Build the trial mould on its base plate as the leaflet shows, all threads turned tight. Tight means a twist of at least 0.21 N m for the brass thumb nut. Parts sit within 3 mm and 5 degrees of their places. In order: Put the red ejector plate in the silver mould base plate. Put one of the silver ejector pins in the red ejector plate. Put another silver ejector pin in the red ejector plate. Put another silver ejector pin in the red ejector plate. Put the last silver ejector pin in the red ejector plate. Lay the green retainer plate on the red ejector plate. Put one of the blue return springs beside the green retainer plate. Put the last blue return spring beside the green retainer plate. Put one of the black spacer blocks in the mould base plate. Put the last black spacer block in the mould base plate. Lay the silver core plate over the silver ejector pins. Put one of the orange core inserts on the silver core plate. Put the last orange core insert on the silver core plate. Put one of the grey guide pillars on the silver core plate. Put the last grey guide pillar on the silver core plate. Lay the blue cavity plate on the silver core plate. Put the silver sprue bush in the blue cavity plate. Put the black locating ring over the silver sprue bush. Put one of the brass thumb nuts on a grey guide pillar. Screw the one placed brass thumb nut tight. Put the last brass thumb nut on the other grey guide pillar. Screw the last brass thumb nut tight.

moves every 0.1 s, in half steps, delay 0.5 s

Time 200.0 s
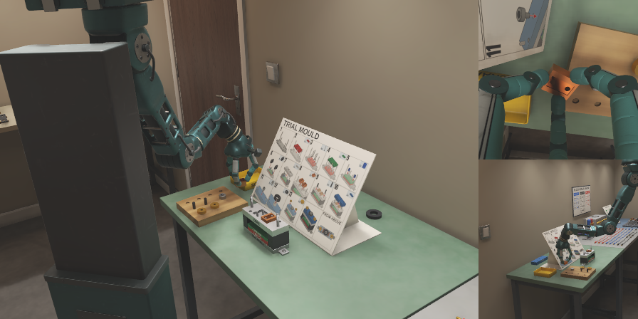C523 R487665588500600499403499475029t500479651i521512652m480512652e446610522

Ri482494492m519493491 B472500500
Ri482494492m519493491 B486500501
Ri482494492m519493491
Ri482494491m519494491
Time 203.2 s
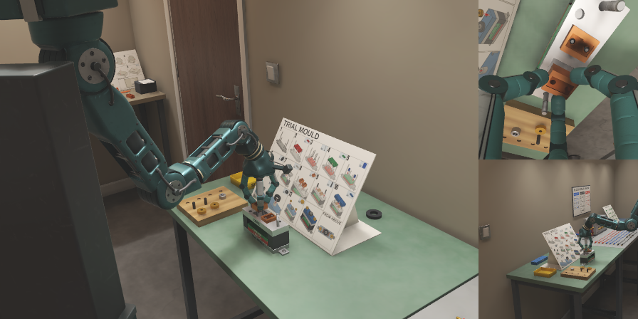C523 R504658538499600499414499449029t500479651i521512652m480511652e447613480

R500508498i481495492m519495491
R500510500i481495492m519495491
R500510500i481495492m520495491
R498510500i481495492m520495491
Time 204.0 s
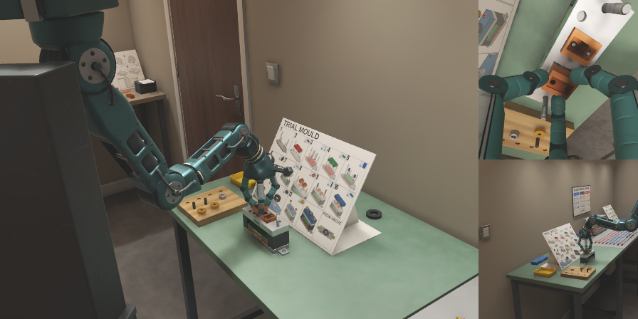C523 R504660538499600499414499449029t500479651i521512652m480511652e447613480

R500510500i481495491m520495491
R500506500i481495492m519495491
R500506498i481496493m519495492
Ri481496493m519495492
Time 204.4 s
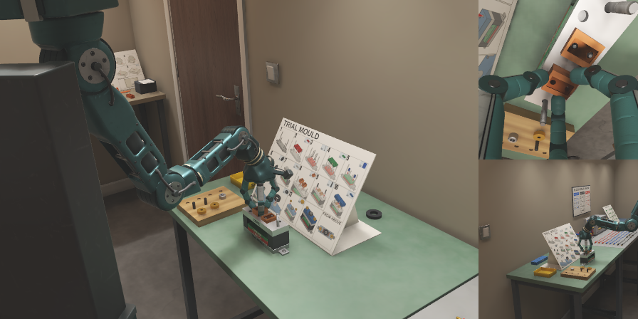C523 R504662538499600499414499449029t500479651i521512652m480512652e447613479

Ri481496493m519495492
R502500500i481496492m519495492
Ri481496492m519495492
Ri481496492m519495491
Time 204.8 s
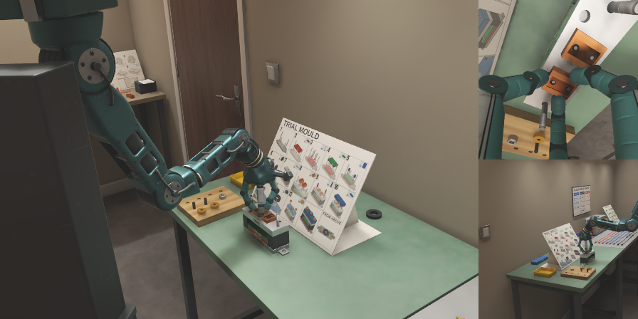C523 R504663538500600499414499449029t500479651i521512651m480511652e446613479

Ri481496492m519495491
Rt500506498i481496492m519495492
R500500500i481496492m519495492
Ri481496492m519495492
Ri481496492m519496492
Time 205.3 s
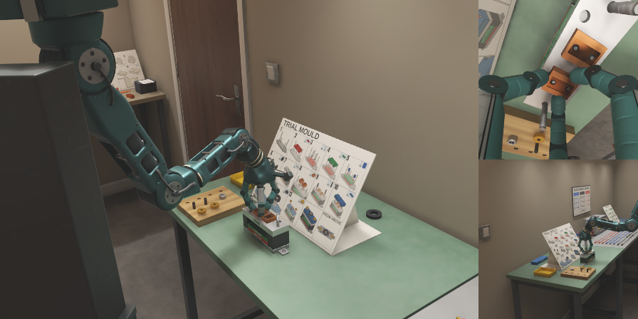C523 R504663538499600499414499449029t500479651i521512651m480511652e447613479

Ri481496492m519496492
Rt500504499i488497496m512497496
Rt500501500i498500500m502499500
Rt500499500i501500500m499500500
Rt500498500i501501500m499501500
Rt500498499i502501499m499501499
Rt500497500i502501500m498501500
Ri503502500m498501500
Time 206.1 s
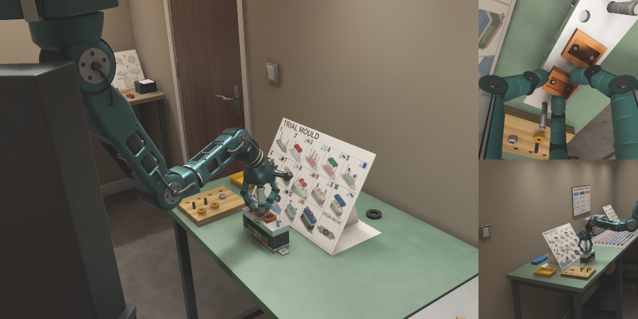C523 R504663538499600499414499449030t500478652i521512652m480512652e446613479

Rm498501500
R498494500i503502501
R494476502504500498500
R486458510508502494500t500503500i503501501m503498500
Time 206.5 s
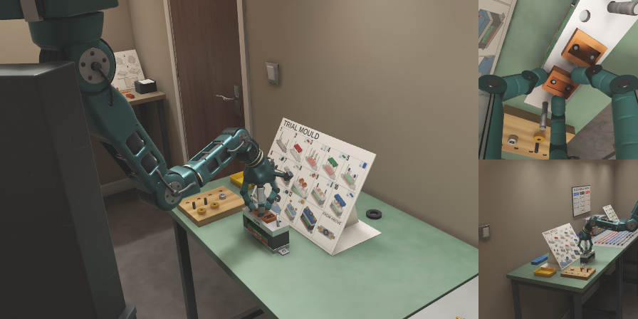C523 R504663538499600499414499449034t500475652i523513651m478513652e447613479

R470444524512506492500t500504501i501501501
R454444538514510490500m504498500
R444462548510512492500t500504500m504498500
R440486554506512496500m504498500
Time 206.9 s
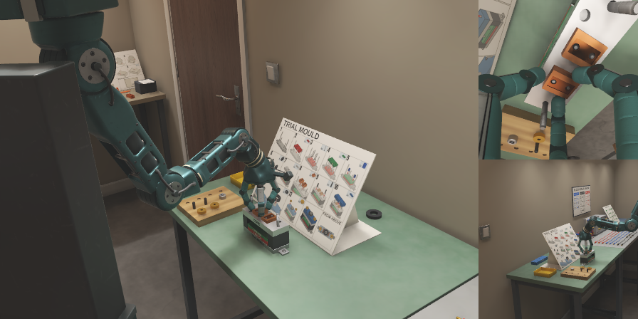C523 R504661538500600500414500449039t500474652i525515652m476514652e446613479

R436510562500514502500i497499499m501499499
R434526564496514506500t500505498i492495497m505497497
R432534566496514506500t500501500i496498500m501499500
R430536566496516506500i497498501
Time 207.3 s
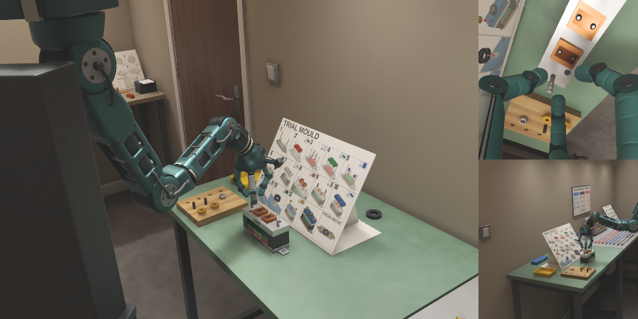C523 R497651544506599508412510454035t500478653i527515653m479512652e441614480

R428536564494516506500t500498501i498499501
R428536564494514506500i496498500m500500501
R432534562496514506500i498499500m499500500
R442530554496514504500t500505498i494497497m506497497
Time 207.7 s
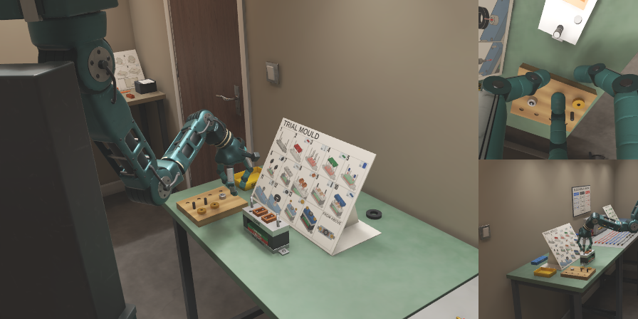C523 R483654557506600507407508463025t500482651i522513651m484509651e438611489

R458522538496510504500t500499500i499500500m501500500
R474512522t500501500i498499500m501499500
R490504508500502502500t500504498i494497498m505497498
Rt500499501i500500501m498501501
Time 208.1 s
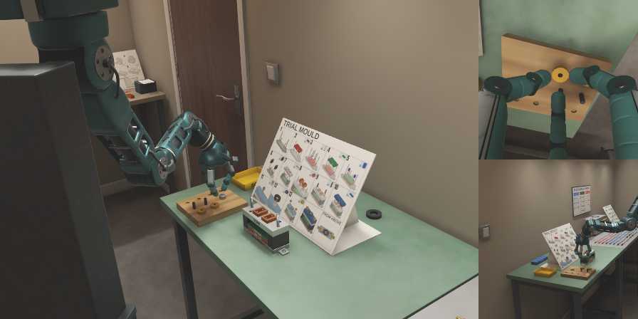C523 R467662572502600502404503474024t500481652i519511652m483510652e434604503

hold
R500500500
R500504500
R500512502
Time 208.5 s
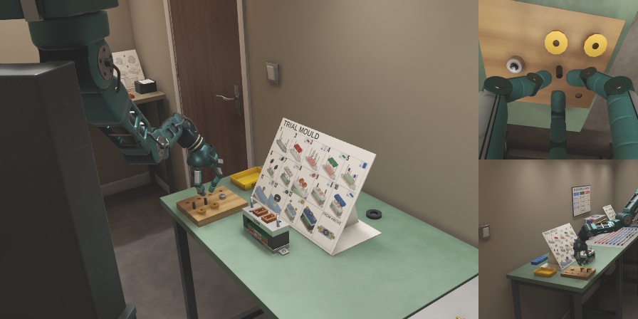C523 R459666579500600500402500479020t500482652i517510652m485509651e432598511

R500518500
R500522500
R500526500
R500524500
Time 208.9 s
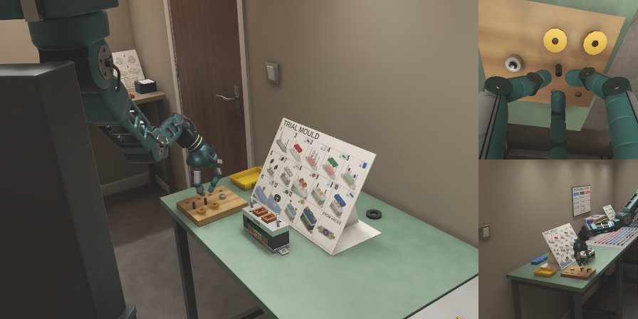C523 R459666579500600500402500480022t500481653i517510652m483510652e432598511

R500518500
R500512500
R500508500
hold
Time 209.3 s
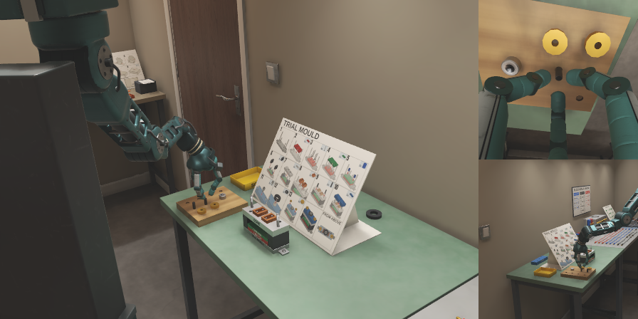C523 R459670579500600500402500480022t500481653i517510653m483510652e433596512

hold
Rt500502500i498499500m501499500
Rt500506500i496497500m504498500
hold
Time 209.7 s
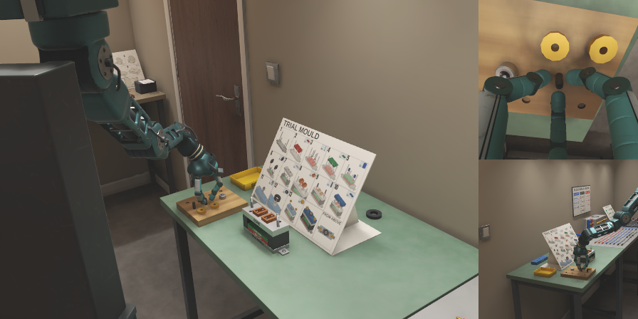C523 R459674579500600500402500480022t500481653i517510653m483510652e433595513

Rt500506500i495497500m504498500
Rt500506500i495497500m504498500
Rt500506500i495497500m504498500
Rt500506500i495497500m504497500
Rt500503498i495497497m504498498
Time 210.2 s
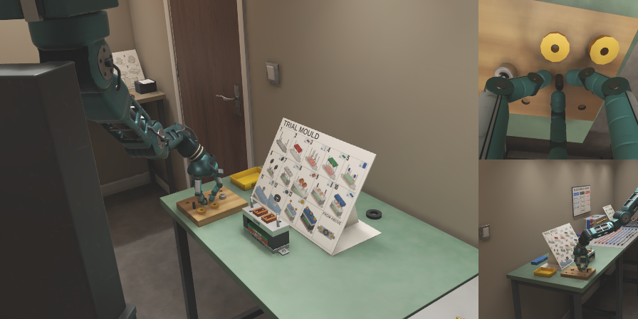C523 R459674579500600500402500480015t500486653i514508653m486508652e433595514

Rt500507495i490494493m509495494
Rt500511493i485492490m514492491
Rm514492491
R500494500
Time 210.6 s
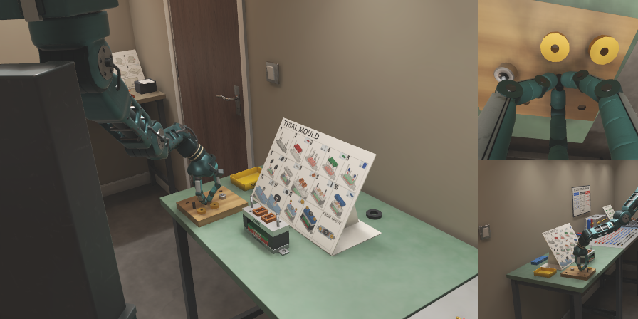C523 R459674579500600500402500480007t500491654i511506654m488507653e433595514

R500488500
R500480500
R500474500
R500474500
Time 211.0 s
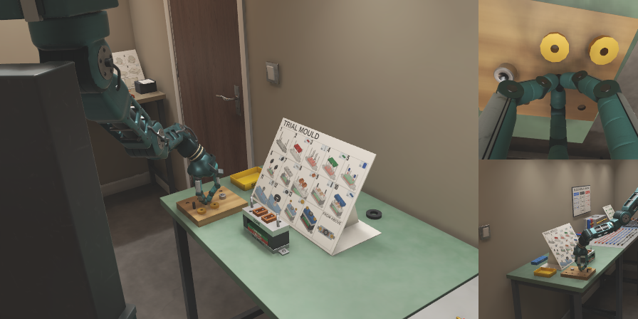C523 R459674579500600500402500480005t500492652i510505652m489506652e433595513

R500482500
R500490498
hold
hold
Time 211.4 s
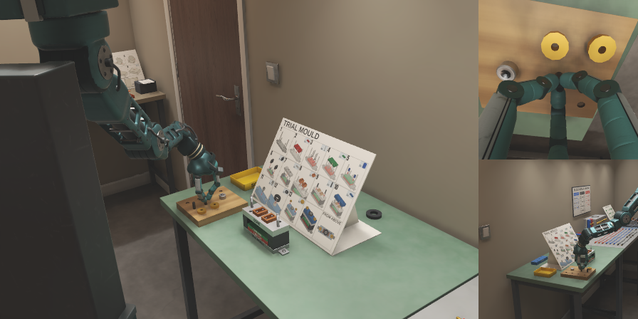C523 R459671579500600500402500480005t500492652i510505652m489506652e433597512

R504484492500504500500
R512468480500508500500
R530470454500516500500
R546478428500524500500
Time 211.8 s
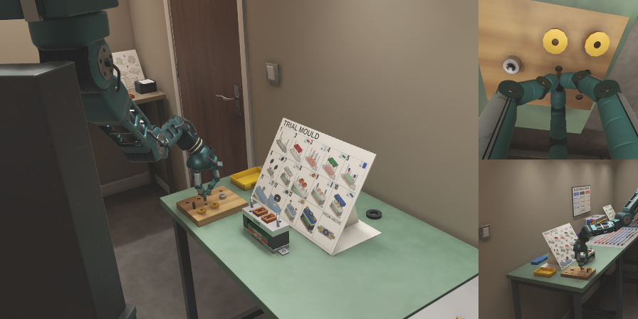C523 R459667579500600500402500480004t500492652i510506652m489506652e432597511

R554480416500530502500
R556480416500532502500
R556482418500530500500
R558482420498530500500
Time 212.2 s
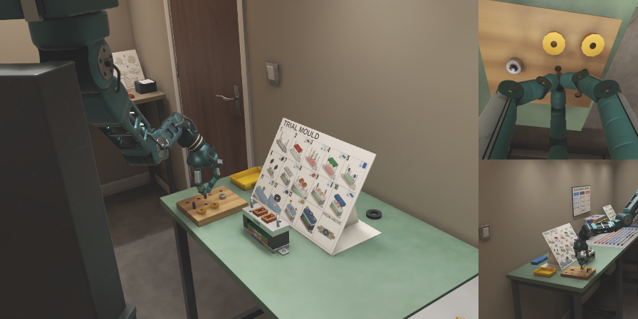C523 R461663576500600501401500484004t500492652i510505652m489506652e433601506

R562482424498532500500
R568482430498532502500
R576484438500530502500
R582484444500530500500
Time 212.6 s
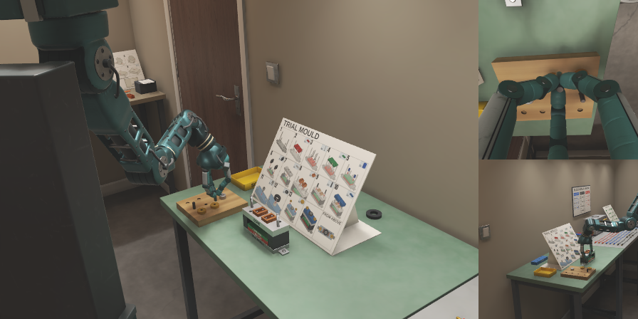C523 R473659558499600502400499506004t500492652i510506652m489506652e437609494

R586482448498530500500
R586484452498530500500
R586486454500530500500
R580488456500528500500
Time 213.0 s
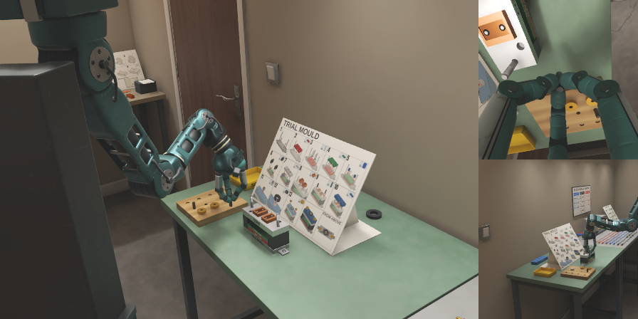C523 R489655540498600502405498532004t500492652i510505652m489506652e442611488

R562498466500522500500
R542508476500514500500
R520512488498508500500
R506510498
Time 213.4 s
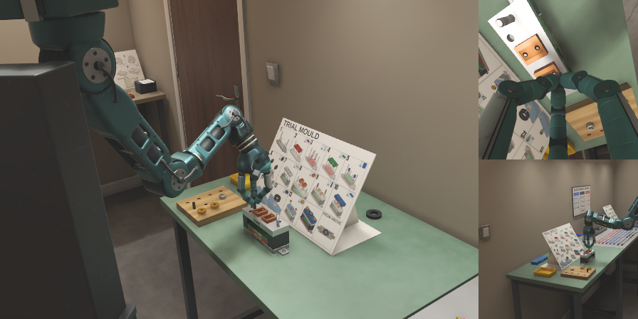C523 R507651529498600502415497553004t500492652i510505652m489506652e452608487

R498506502
hold
Rt500509495i485493491m514493492
hold
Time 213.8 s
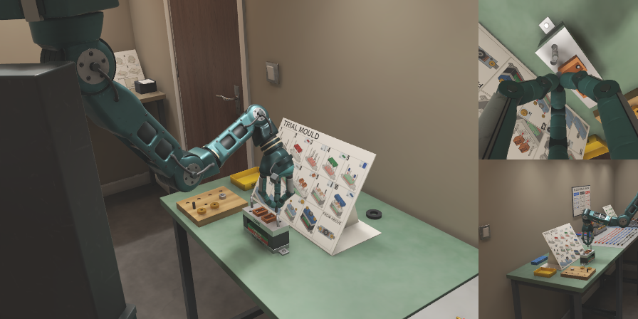C523 R517652523498600503422497562004t500492652i510505652m489506652e458605487

Ri485493491m514493492
R500502498498500498500i485493491m514493492
R502504498i485493491m514493492
R500506498i485493491m514493492
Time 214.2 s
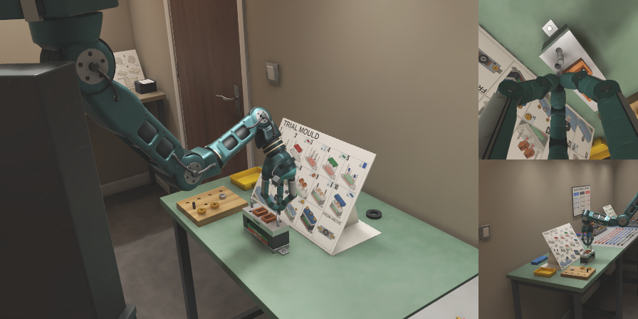C523 R517653523498600502422497563004t500492652i510505652m489506652e458605487

R500508500i485493491m514493492
R500510500i485493491m514493492
R500510500i485493491m514493492
R500512500i485493491m514493492
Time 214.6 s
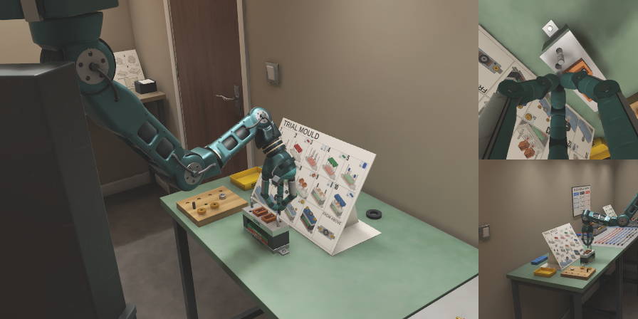C523 R517653523499600501422498563004t500492652i509505652m489506652e458605487

R500512500i485493491m514493492
R500510500i485493491m514493492
R500510498i485493491m514493492
R500510498i485493491m514493492
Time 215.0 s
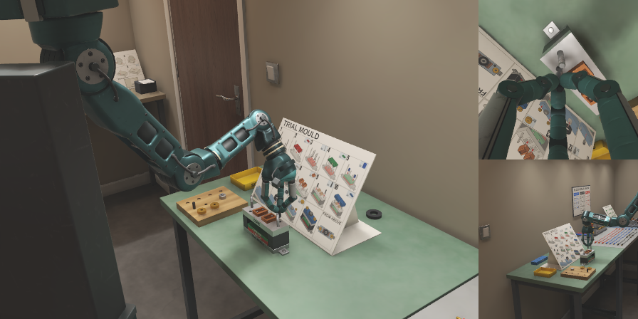C523 R517655523499600501422498563004t500492652i509505652m489506652e458606487

R500510500i485493491m514493492
R500510500i485493491m514493492
R500512500i485493491m514493492
R500512500i485493491m514494492
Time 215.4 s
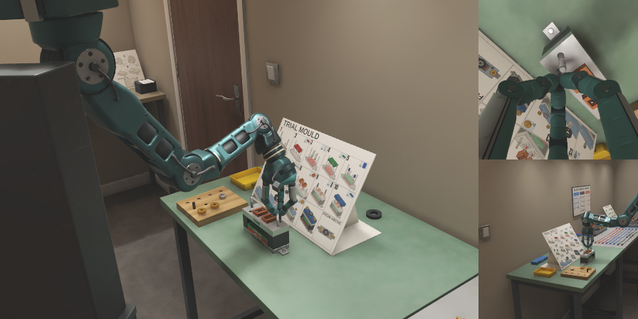C523 R517658523499600501422498563004t500492652i509505652m489506652e458606487

R500510500i485493491m514494492
Ri485493491m514494492
Ri485493491m514494492
Ri485494491m514494492
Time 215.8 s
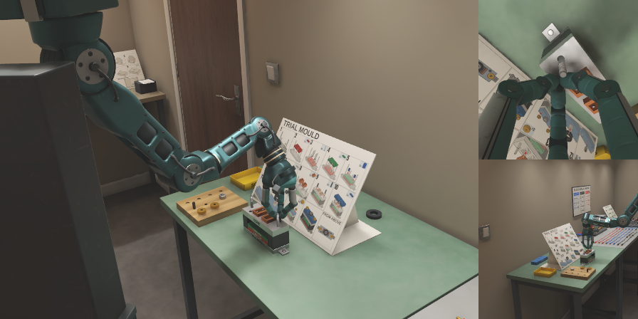C523 R517660523499600501422498563004t500492652i509505652m489506652e458606487

Ri485494491m514494492
Rt500507497i489495494m510495495
Rt500502499i496498498m504498498
Rt500499500i501500500m499500500
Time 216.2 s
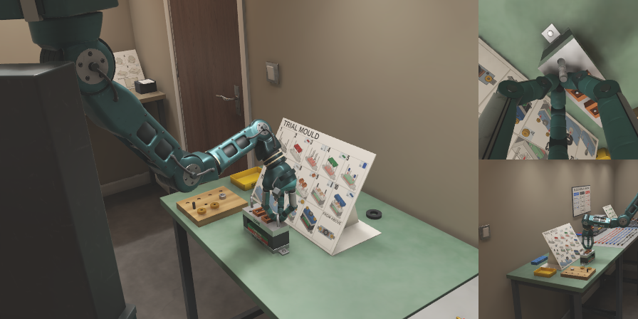C523 R517661523499600501422498563004t500492652i509505652m489506652e458606487

Rt500499500m499501500
Rt500498500i501501500m499501500
Rt500498500i502501500m498501500
Rt500494500i504502500m496502500
hold
Rt500496500i502501500m498501500
Rt500498500m501500500
